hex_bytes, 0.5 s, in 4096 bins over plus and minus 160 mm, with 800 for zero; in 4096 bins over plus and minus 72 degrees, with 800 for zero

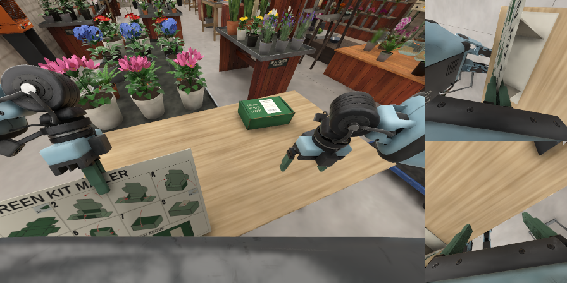R 282 392 225, 1 100 -1, 100 -1 -1, 110. L -245 310 127, 19 87 -46, -30 50 81, 3. Base. Head 0 50. Camera 546, 0 77 64, 100 0 0

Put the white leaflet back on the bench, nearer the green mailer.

80080080080080080000080271E66E800800800FF7800800800800800
